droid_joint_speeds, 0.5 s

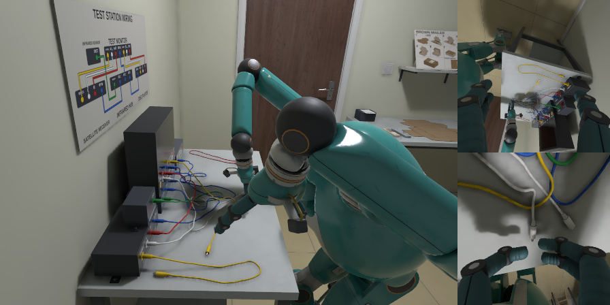R joints 153 50 -130 131 119 -51 172, 320 -133 37, -19 -14 -97, -2 -99 14, 15, tips 0 -16 128, 12 14 129, -12 18 129. L joints 144 123 -84 109 -48 102 44, 350 386 298, 12 -41 -90, 96 26 1, 126, tips 0 75 145, 12 -74 147, -12 -74 147. Torso joints 381. Base. Camera 418 820 613, -1 -92 -38, -100 0 4

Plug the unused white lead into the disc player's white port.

[-0.11, -0.01, -0.02, -0.11, -0.02, -0.01, -0.08, 0.85, 0.000, 0.001, 0.002, 0.000, -0.001, 0.000, 0.000, 0.000, 0.000, 0.00, 0.00, 0.00, 0.00, 0.00, 0.00, 0.00, 0.00, 0.000, 0.000, 0.000, 0.000, 0.000, 0.000, 0.000, 0.000, 0.000, 0.000, 0.000, 0.000, 0.000]
